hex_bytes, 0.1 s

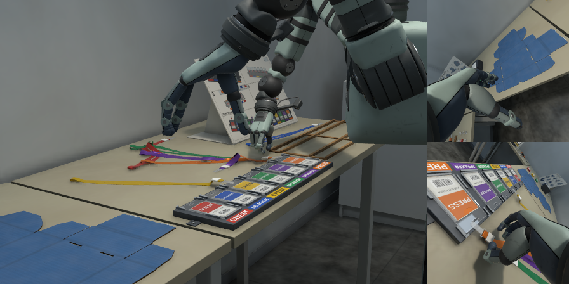R 139 402 1484, 7 100 -3, -47 1 -88, 16, tips 14 19 90, 14 59 92, 5 37 62, -8 34 55. L -10 156 716, 0 100 0, 98 0 -20, 81, tips 13 10 103, 18 -89 104, 3 -90 105, -11 -90 102. Base. Camera 427, 0 24 97, 100 2 0

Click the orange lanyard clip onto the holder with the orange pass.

7FC8027E6816864772CE8800800800800800800800800800800800800800800800800800800000800800800800800800800800800800800800800800800
